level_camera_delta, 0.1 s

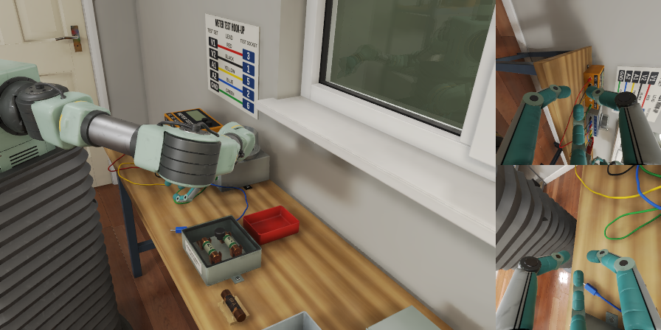R -189 535 926, -68 68 26, 71 70 1, 31, tips 0 -23 147, 21 12 147, -21 12 146. L -653 516 1484, 82 42 40, 15 -82 56, 28, tips 0 22 146, 19 -11 146, -19 -11 147. Base. Camera 1397, 0 45 89, 100 0 0

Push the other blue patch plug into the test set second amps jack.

R495511477495473494499t500500500i500500500m500500500 L500500500500500500499t500499500i500500500m500500500 B500500500
